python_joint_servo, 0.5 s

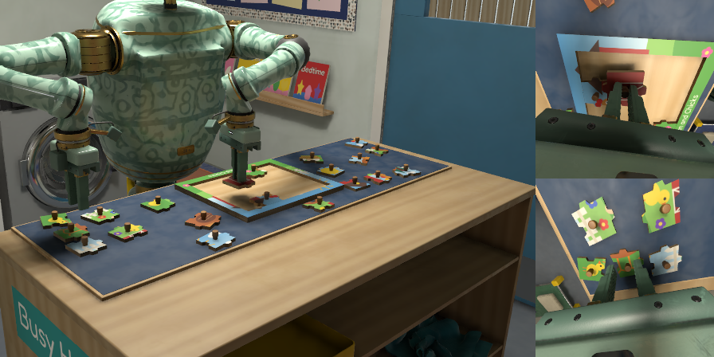R joints 101 87 -97 111 -123 101 -98, 406 -462 78, 0 1 -100, 100 2 0, 29. L joints 102 -8 -100 69 -115 98 -55, 491 -97 76, 0 1 -100, -98 19 0, 12. Torso joints 264. Base. Camera 1514 -1016 560, -67 66 -34, 70 72 3
right.servo_j([1.758, 1.517, -1.688, 1.932, -2.150, 1.756, -1.719])
right.gripper.move(0.029)
left.servo_j([1.780, -0.132, -1.739, 1.198, -2.009, 1.712, -0.963])
left.gripper.move(0.012)
torso.move(0.264)
base.move(0.000, 0.000, 0.000)

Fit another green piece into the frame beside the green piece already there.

right.servo_j([1.707, 1.526, -1.707, 1.867, -2.133, 1.662, -1.735])
left.servo_j([1.726, -0.201, -1.763, 1.107, -2.015, 1.664, -1.012])
left.gripper.move(0.000)
